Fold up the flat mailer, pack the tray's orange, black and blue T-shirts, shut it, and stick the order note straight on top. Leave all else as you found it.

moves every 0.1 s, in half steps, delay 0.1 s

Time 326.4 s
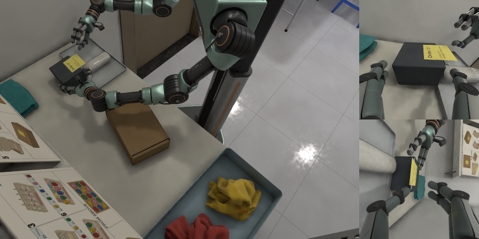C559 R408736487471531409491405471036t500473645i512526647m488526647e504711543 L408752447437534569570486570126t500574646i512427647m488427647e522712414

L488510518
L492506512
hold
hold
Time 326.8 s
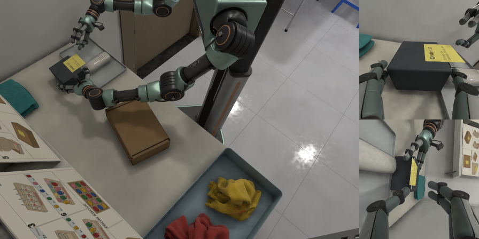C559 R408736487471531409491405471036t500473645i512526647m488526647e504711543 L406754449437534569570486570126t500574646i512427647m488427647e519710415

Lt500496500i500503500m500503500
Lt500488500i500511500m500511500
hold
Lt500490499i500510499m500510499
Li500503499m500503499
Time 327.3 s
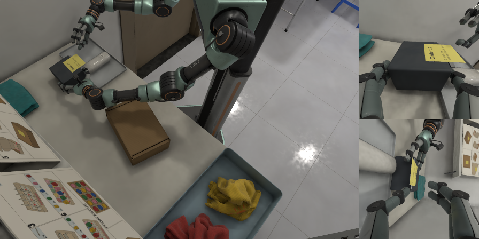C559 R408736487471531409491405471036t500473645i512526647m488526647e504711543 L406754449437534569570486570110t500564646i512437647m488436647e519710415

Lt500505500i500499500m500499500
Lt500492503i500509502m500508502
Lt500477504i500520503m500520503
Lt500462500i500531500m500530500
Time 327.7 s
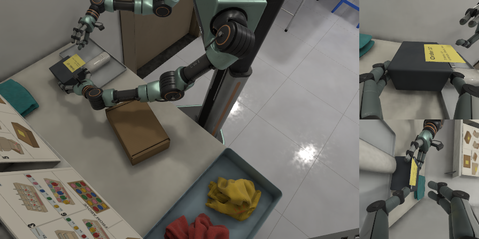C559 R408736487471531409491405471036t500473645i512526647m488526647e504711543 L406754449437534569570486570108t500564646i512439647m488439647e519710415

hold
Lm500529500
hold
Li500530500
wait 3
L498496494503498497500
L493494488507498495500
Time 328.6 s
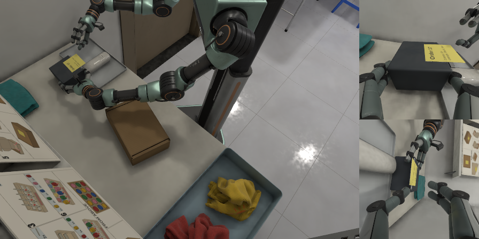C559 R408736487471531409491405471036t500473645i512526647m488526647e504711543 L406754449437534569569485571104t500562646i512440647m488441647e519710415

L489494483505496496500
L485496478502494499500
L482496475500492500500i500527500m500527500
L481498473498492501500
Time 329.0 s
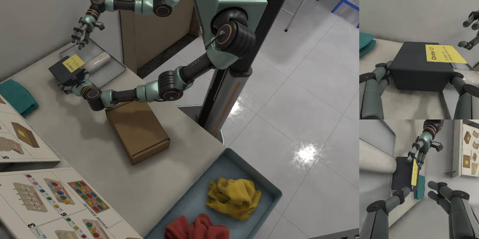C559 R408736487471531409491405471036t500473645i512526647m488526647e504711543 L404754448436533569568484571104t500565645i512444648m488444648e516708413

L482500475493490505500i500524500m500523500
L485502478490490508500
L488502481489490511500i500524499m500524499
L488504481487490511500
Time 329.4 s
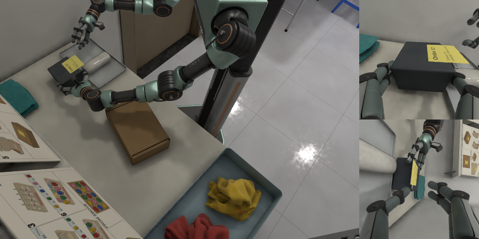C559 R408736487471531409491405471036t500473645i512526647m488526647e504711543 L403754447434534567568489572104t500567644i512445648m488446648e516708413

L489504483487490511500
L493506488487492511500
L490508487
L489506483
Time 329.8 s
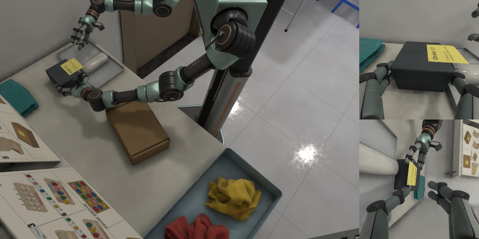C559 R408736487471531409491405471036t500473645i512526647m488526647e504711543 L402756445430534563567500575104t500567644i512445648m488445648e518709414

L486504482
L490502485499494498500
hold
hold
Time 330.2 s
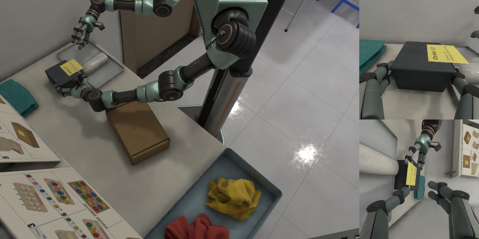C559 R408736487471531409491405471036t500473645i512526647m488526647e504711543 L401756444429534562566502575104t500567644i512445648m488445648e517708414

R499516485t500503500i500497500m500497500
R496532474500502500500i500497499m500497499
R495540465i500498500m500498500
R494538468502504499500t500502500i500498500m500498500
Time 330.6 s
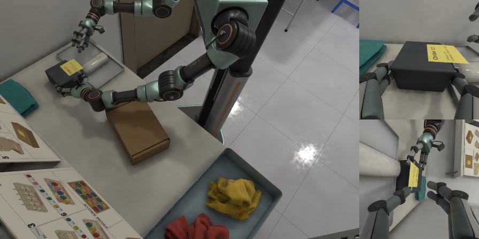C559 R408740484470530409490405471031t500475645i512524646m488523646e503711541 L401756444429534562566502575104t500567644i512445648m488446648e517708414

R494540468t500505499i500495499m500496499
R495538470t500500501i500499500m500499500
R495524470t500499500i500501500m500501500
R494510472
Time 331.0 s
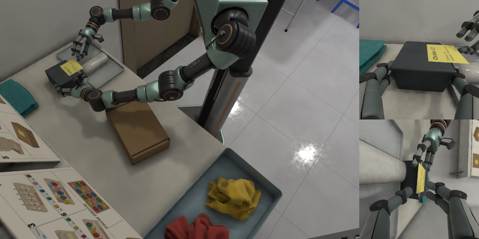C559 R406748478469531410490405471027t500477645i512521646m488521646e501710536 L401756444429534562566502575104t500567644i512445648m488446648e517708414

R491504476t500499500
R491504476
R492504475
R492502475
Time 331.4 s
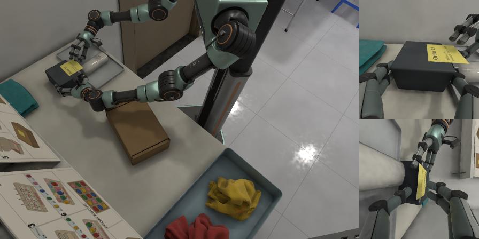C559 R405750473469531410490405471030t500476645i512523646m488523646e498708531 L401756444429534562566502575104t500567644i512445648m488446648e517708414

hold
R497500493
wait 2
Rt500504500i500496500m500497500
Rt500505500m500496500
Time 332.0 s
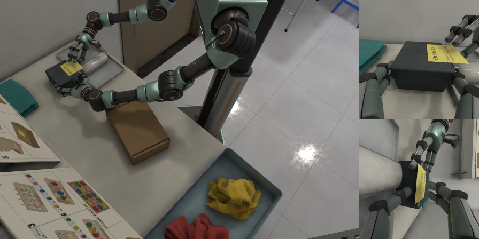C559 R404750471469531410490405471030t500476645i512523646m488523646e497708530 L401756444429534562566502575104t500567644i512445648m488446648e517708414

Rt500505500i500496500m500496500
Rt500505500i500496500m500496500
Rt500505500i500496500m500496500
Rt500505500i500496500m500496500
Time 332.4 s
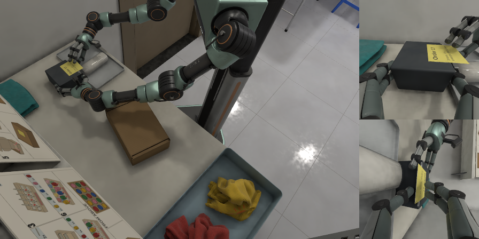C559 R404750471469531410490405471020t500481645i512518646m488519646e497708530 L401756444429534562566502575104t500567644i512445648m488445648e517708414

Rt500505500i500496500m500496500
Rt500505500i500496500m500496500
Rt500505500i500496500m500496500
Rt500505500i500495500m500496500
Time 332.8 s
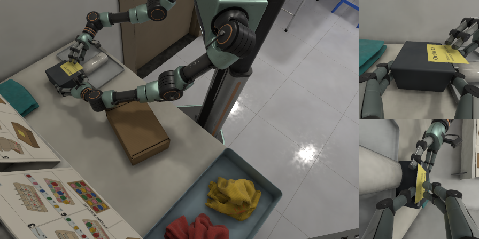C559 R404750471469531410490405471008t500488645i512513646m488514646e497708530 L401756444429534562566502575104t500567644i512445648m488445648e517708414

Rt500505500i500495500m500496500
Rt500505500i500495500m500496500
Rt500503500i500495500m500496500
Rt500501500i500500499m500495500
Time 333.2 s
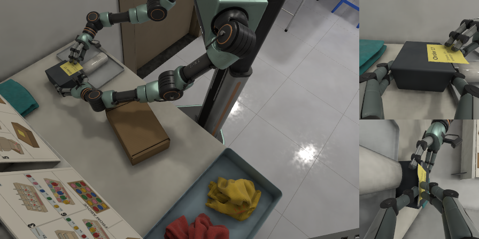C559 R404750471469531410490405471000t500493646i512509647m488510646e497708530 L401756444429534562566502575104t500567644i512445648m488445648e517708414

Rt500500499i500500499m500495500
Rt500504498i500497499m500499499
Rt500508497i500493498m500498498
Rt500510496i500492498m500496498
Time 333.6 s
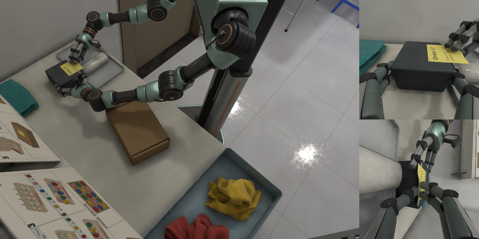C559 R404750471469531410490405471000t500493646i512509647m488507647e497708530 L401756444429534562566502575104t500567644i512445648m488446648e517708414

Rm500495497
Rm500495498
hold
hold
Ri500493497
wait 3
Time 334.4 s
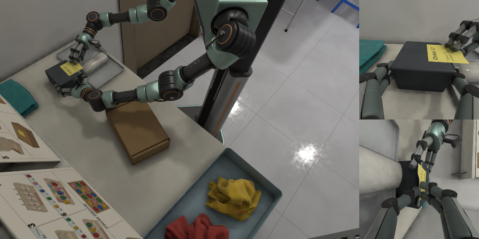C559 R404750471469531410490405471000t500494645i512508647m488507646e497708530 L401756444429534562566502575104t500567644i512445648m488445648e517708414

hold
R499502496
hold
hold
R498490494506502498500 L494504490
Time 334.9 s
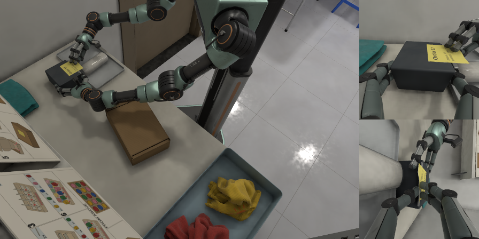C559 R404750471469531410490405471000t500495645i512508647m488507646e497707530 L401756444429534562566502575104t500567644i512445648m488445648e517708414

R497480493511502496500 L495504491
R496476489513500495500 L497506493503494497500
R495478487511500496500 L498508494
R495478487510500498500i500492497m500499499
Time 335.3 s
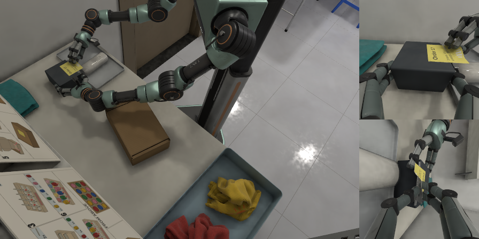C559 R403748470470539413487408464000t500493646i512508647m488505646e498708530 L401756444429534562566501575104t500566644i512445648m488445648e517709414

R494474485510500498500
R492470479511498496500 Lt500462501i500526499
R491466476513498495500i500495497m500501500
R490464474514498497500i500497499m500498500
